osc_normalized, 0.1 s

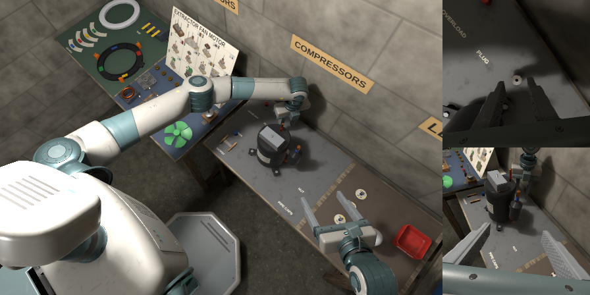R 507 -266 286, 47 64 -61, 80 -59 0, 96. L 743 23 61, 0 0 -100, 86 -50 0, 42. Base. Camera 236 -220 1068, 22 34 -91, 70 -70 -10

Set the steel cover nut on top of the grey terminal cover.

[0.000, 0.000, 0.000, 0.000, 0.000, 0.000, -0.50, 0.003, 0.001, -0.062, 0.000, 0.000, 0.000, 0.35, 0.000, 0.000, 0.000]
